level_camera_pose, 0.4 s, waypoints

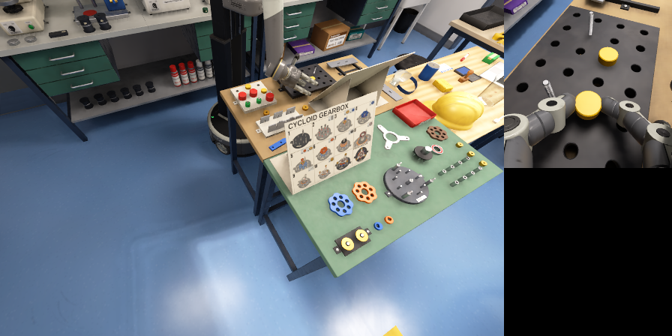R 283 709 1031, 57 59 57, 71 0 -70, 25, tips 0 -25 175, 30 100 174, 0 23 177, -30 95 176. Base. Camera 1588, 3 84 54, 100 -4 0
R571677508557559557571500430025t500500500i500500500m500500500r500500500 B500500500

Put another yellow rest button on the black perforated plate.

R571680508557559557571500430010t500518494i500501500m500471487
